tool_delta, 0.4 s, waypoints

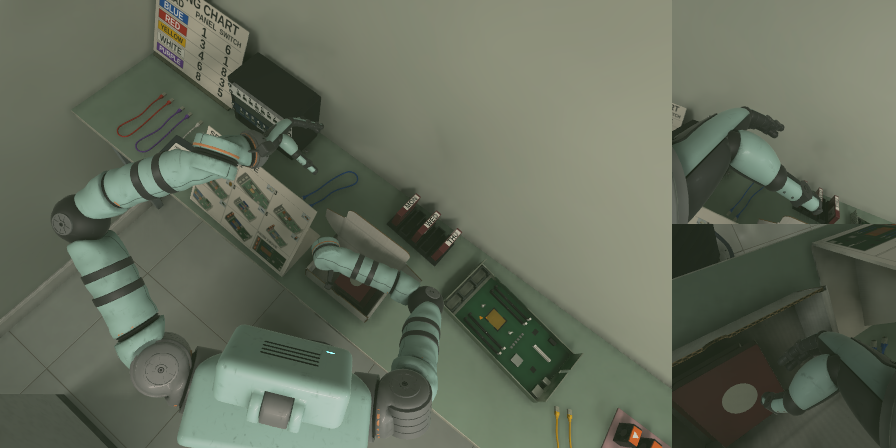R 149 1220 363, 72 68 -11, -58 68 44, 41, tips 13 17 104, 18 68 105, 4 71 105. L 30 660 437, 86 50 -8, -7 -3 -100, 81, tips 13 10 103, 18 -89 104, 3 -89 105. Base. Camera 2149, 10 92 39, 99 -10 0

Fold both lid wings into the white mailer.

R489452440500500500492t500501500i500493500m500493500 L500500499 B500500500
